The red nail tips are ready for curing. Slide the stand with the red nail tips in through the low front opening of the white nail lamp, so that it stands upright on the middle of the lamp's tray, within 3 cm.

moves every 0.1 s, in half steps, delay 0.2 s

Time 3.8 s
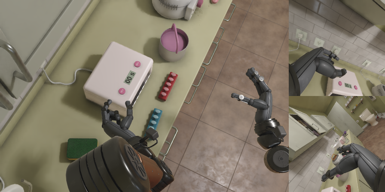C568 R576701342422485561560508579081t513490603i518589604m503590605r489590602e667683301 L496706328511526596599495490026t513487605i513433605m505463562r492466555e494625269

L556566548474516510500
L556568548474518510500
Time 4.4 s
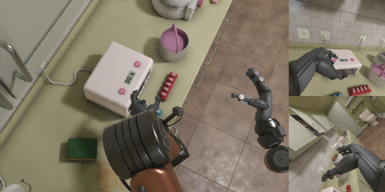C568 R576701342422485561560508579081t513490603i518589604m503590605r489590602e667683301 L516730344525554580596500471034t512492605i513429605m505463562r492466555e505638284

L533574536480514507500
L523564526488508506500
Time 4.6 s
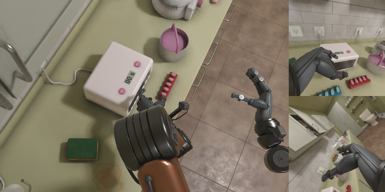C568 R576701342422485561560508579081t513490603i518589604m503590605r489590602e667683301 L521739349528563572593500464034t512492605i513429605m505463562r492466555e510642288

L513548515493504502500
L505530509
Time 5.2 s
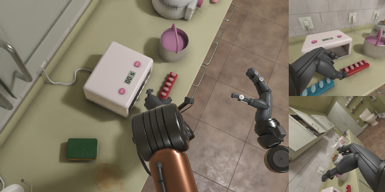C568 R576701342422485561560508579081t513490603i518589604m503590605r489590602e667683301 L527756355530572563590500457034t512492605i513429605m505463562r492466555e516655294

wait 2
L513522510t501499500
L523544520502502501500t501489499i501510499m500500499r500500499
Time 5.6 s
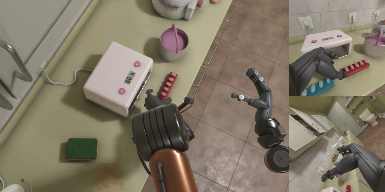C568 R576701342422485561560508579081t513490603i518589604m503590605r489590602e667683301 L527756355530572563590500457034t512492605i513429605m505463562r492466555e516655294

L521546519t500496500i500504500m500500501r500501500
L511536511t501486498i501514498m500500499r500500499
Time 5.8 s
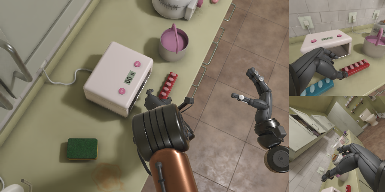C568 R576701342422485561560508579081t513490603i518589604m503590605r489590602e667683301 L528758356530572563590500457033t512492605i513429605m505463562r492466555e517657294

L505524506t499502500i499498500m500500501r500500501
L502516504t500503500
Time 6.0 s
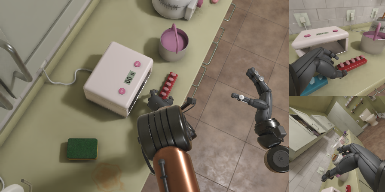C568 R577701342422485561560508579081t513490603i518589604m503590605r489590602e667683301 L530764358530572563590500456024t513486604i513435605m505463562r492466555e519663296

hold
hold
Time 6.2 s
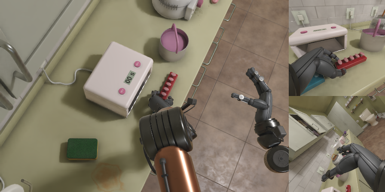C568 R576701342422485561560508579081t513490603i518589604m503590605r489590602e667683301 L531767359530572563590500456018t513482604i513439604m505463562r492466555e520666296

hold
hold
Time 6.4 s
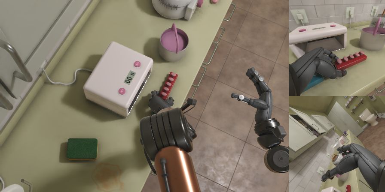C568 R576701342422485561560508579081t513490603i518589604m503590605r489590602e667683301 L531768359530572563590500456026t513487604i512434605m505463563r492466556e520667296

hold
Lt500494500i500505500
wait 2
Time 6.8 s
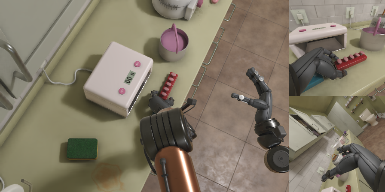C568 R576701342422485561560508579081t513490603i518589604m503590605r489590602e667683301 L531768359530572563590500456027t513488604i512433605m505463563r492466556e520667296

Lt500496500i500504500
Lt500496500i500504500
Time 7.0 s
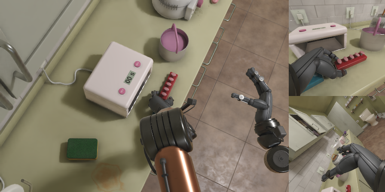C568 R576701342422485561560508579081t513490603i518589604m503590605r489590602e667683301 L531768359530572563590500456022t513485604i512436605m505463563r492466556e520667296

Li500504500
Lt500496500i500504500
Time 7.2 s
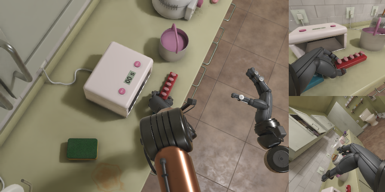C568 R576701342422485561560508579081t513490603i518589604m503590605r489590602e667683301 L531768359530572563590500456019t513482604i512438605m505463563r492466556e520667296

Lt500494499i501506499m500500499r500500499
Lt502479494i503520494m500500497r500500498
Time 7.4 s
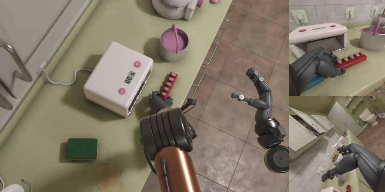C568 R576701342422485561560508579081t513490603i518589604m503590605r489590602e667683301 L531768359530572563590500456016t513480605i512440605m505463563r492466556e520667296

Lt504466485i506532485
L501498498500498500500t504463482i506535482m500500497r500500497
L505490494500492500500t504463481i506536481m500500497
L510480490501482498500t504463482i507536482r500500498
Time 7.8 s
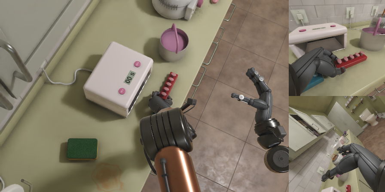C568 R576701342422485561560508579081t513490603i518589604m503590605r489590602e667683301 L531768359530572563590500456013t513478604i513442605m505463560r492466554e520667296

L513472490503474500500m500500497r500500498
L515470487503466500500t505464482i506537481r500500498
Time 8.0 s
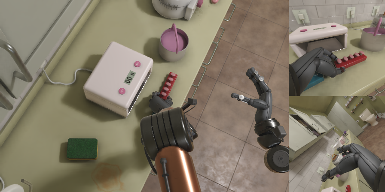C568 R576701342422485561560508579081t513490603i518589604m503590605r489590602e667683301 L531767359529572564591500459012t513477604i513442605m505463559r492466553e521666296

L515474487503464500500
L511480489503464500500m500500498r500500498
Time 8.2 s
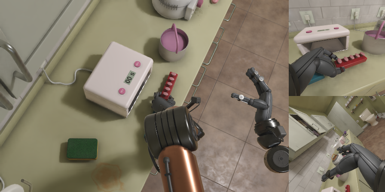C568 R576701342422485561560508579081t513490603i518589604m503590605r489590602e667683301 L532764358523571567595500468012t512477604i513442605m505463557r492466552e523664297

L510486490501464498500
L508492493501462498500
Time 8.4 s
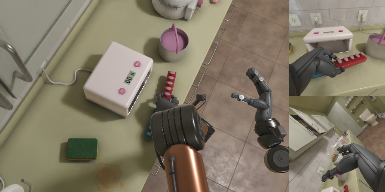C568 R577701342422485561560508579081t513490603i518589604m503590605r489590602e667683301 L534761356513570570598500481012t512477604i513442605m505463556r492466551e526663297

L506496495502462501500m500499498r500499498
L506500495502464501500
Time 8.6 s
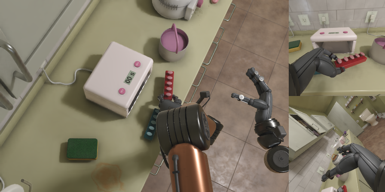C568 R576701342422485561560508579081t513490603i518589604m503590605r489590602e667683301 L534759355504570571600500495012t512477604i513442605m505463555r492466550e529663297

L506500495503464500500
L505500496503464500500
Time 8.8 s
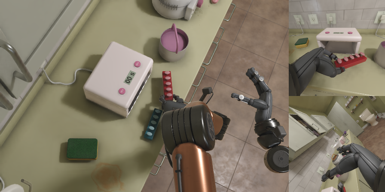C568 R576701342422485561560508579081t513490603i518589604m503590605r489590602e667683301 L535759355493570571600500510012t512477604i513442605m505463554r492466549e532665298

L504498498502464501500r500499499
L503498500502464501500
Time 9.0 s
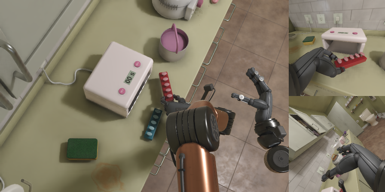C568 R576701342422485561560508579081t513490603i518589604m503590605r489590602e667683301 L535759354483569570597500523013t512477604i513442605m505462553r492465548e535668298

L503500500502464501500
L503500500502464501500
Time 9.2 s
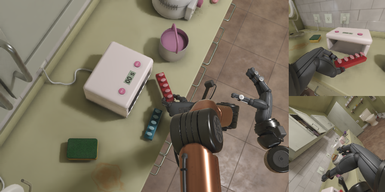C568 R576701342422485561560508579081t513490603i518589604m503590605r489590602e667683301 L535759354473569568593500537013t512477604i513442605m505462553r492465547e537671298

L504498501502464501500
L504498501502466501500e522550491
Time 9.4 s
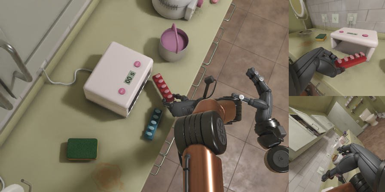C568 R576701342422485561560508579081t513490603i518589604m503590605r489590602e667683301 L535759354464568563587500549013t512477604i513442605m505462553r491464547e540675298

L502500501502474501500
L497500500502484501500
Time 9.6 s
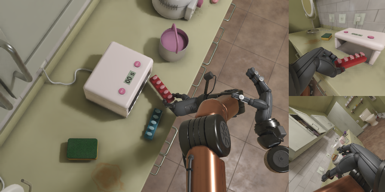C568 R576701342422485561560508579081t513490603i518589604m503590605r489590602e667683301 L535759354455568558579500561013t512477604i513442605m505462553r491464547e544680297

L500498500
L501498498500498500500
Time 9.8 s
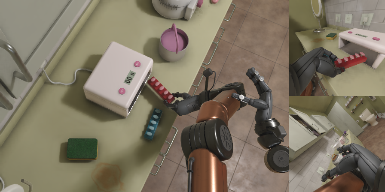C568 R577701342422485561560508579081t513490603i518589604m503590605r489590602e667683301 L535759354449568553572501569013t512477604i513442605m505462553r491464547e545685296

hold
hold
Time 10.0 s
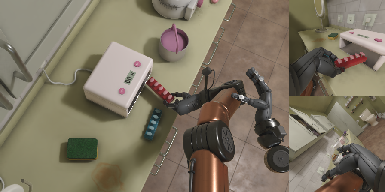C568 R576701342422485561560508579081t513490603i518589604m503590605r489590602e667683301 L535759354447567552570501571013t512477604i513442605m505462553r491464547e546686296

L471500508500498500500
L441500515501496498500
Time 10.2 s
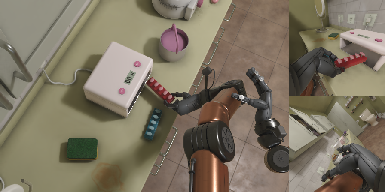C568 R576701342422485561560508579081t513490603i518589604m503590605r489590602e667683301 L535759353447567551570501572013t512477604i513442605m505462553r492464547e547686296

L423504519500496497500
L417508519500496497500
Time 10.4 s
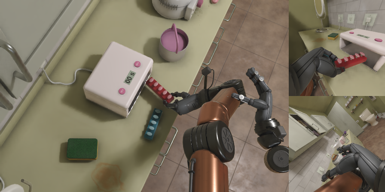C568 R577701342422485561560508579081t513490603i518589604m503590605r489590602e667683301 L533759354447567551569501572013t512477604i513442605m505462553r491464547e546686296

L424514517
L435520516
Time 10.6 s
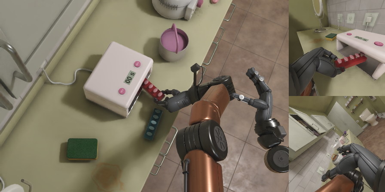C568 R576701342422485561560508579081t513490603i518589604m503590605r489590602e667683301 L525760356447568550568500573013t512477604i513442605m505462553r492464547e541687296

L450522512
L465518506
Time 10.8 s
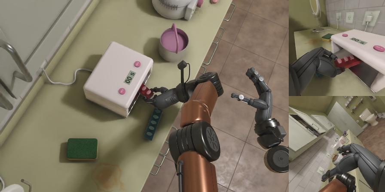C568 R576701342422485561560508579081t513490603i518589604m503590605r489590602e667683301 L516761358446568549567500574013t512477604i513442605m505462553r491464547e538689296

L476512504t507464481
L485510503
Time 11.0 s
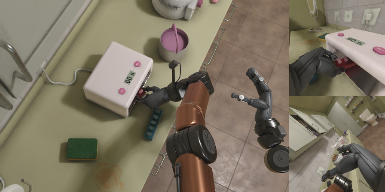C568 R576701342422485561560508579081t513490603i518589604m503590605r489590602e667683301 L510764360446569549567499574013t512477604i513442605m505462553r492464547e537693295

hold
hold
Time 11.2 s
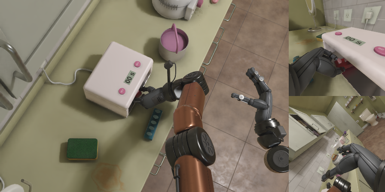C568 R576701342422485561560508579081t513490603i518589604m503590605r489590602e667683301 L507766361446569549567499574013t513477604i513442605m505462553r492464547e537695294

Lt502465482
hold
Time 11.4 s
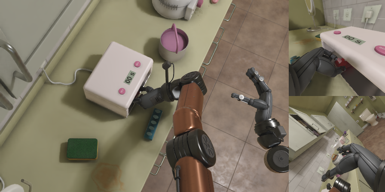C568 R576701342422485561560508579081t513490603i518589604m503590605r489590602e667683301 L506766361446569549567500574012t516477604i513442605m505462553r492464547e538697293

Lt500472489i505529488
Lt500490498i502511498
